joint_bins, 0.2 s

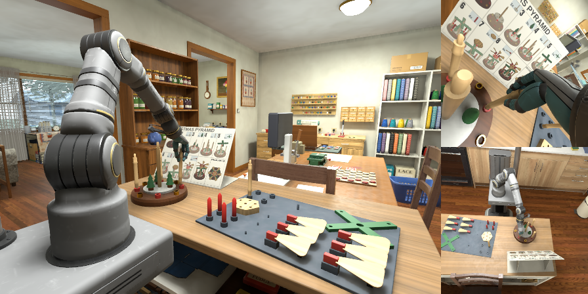R joints -43 26 -18 98 -18 24 45, 535 219 995, 0 4 -100, 100 -1 0, 9, tips 13 28 104, 20 49 106, 6 49 106. Torso joints 579. Base. Camera -141 -425 1190, 82 54 -16, 55 -83 0

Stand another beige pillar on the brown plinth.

128 130 128 128 128 126 129 0 128 128 128 128 128 128 128 128 128 128 128 128 128
